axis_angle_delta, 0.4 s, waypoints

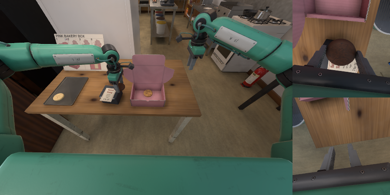R 634 -243 249, -1 -6 -100, 100 -1 -1, 30. L 567 177 140, 1 0 -100, -99 11 -1, 69. Base. Camera 132 1 577, 62 1 -78, 2 -100 0

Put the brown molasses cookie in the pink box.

right position: 0.0 -0.1 0.0
left position: 0.3 -16.9 -1.5; rotation: -0.15 0.06 0.99 4.7; gripper: 6.7
base: 0.0 0.0 0.0
